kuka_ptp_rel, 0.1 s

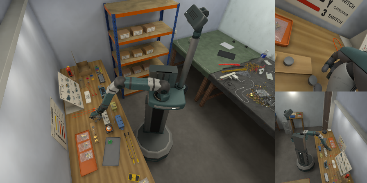R joints 84 74 82 -13 13, 145 -630 22, 14 -1 -99, -8 -100 0, 18, tips 17 24 106, 17 71 108, 6 44 74. Torso joints 794. Base. Camera 866 -132 1311, -66 -6 -75, -9 100 0

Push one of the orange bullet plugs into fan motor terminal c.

PTP_REL {A1 -0.03, A2 0.93, A3 -0.84, A4 -0.04, A5 -0.21}
GRIP(18.8)
